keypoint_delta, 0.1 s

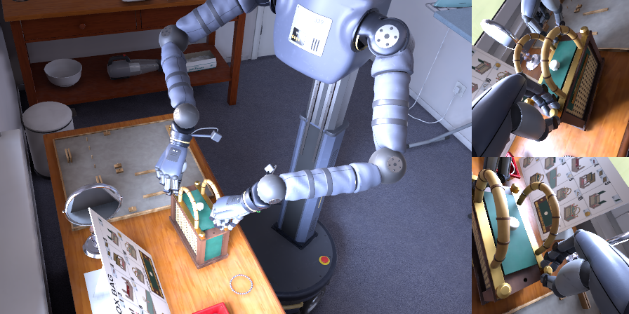R -84 1056 1023, 0 100 0, -32 0 -95, 8, tips 14 35 124, 24 57 125, 6 59 125, -10 41 62, -21 39 56. L 70 1055 894, 0 100 0, 97 0 -26, 7, tips 14 -36 123, 25 -59 126, 6 -58 125, -10 -43 56, -22 -41 51. Base. Camera 1202, 6 67 74, 100 -9 0

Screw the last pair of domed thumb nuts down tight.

R500499500497501493502501508t504520492i498490496m500490496r500500496l500500498 L500500500494499502508499498t502477491i497513495m500510495r500500500l501501501 B500500500
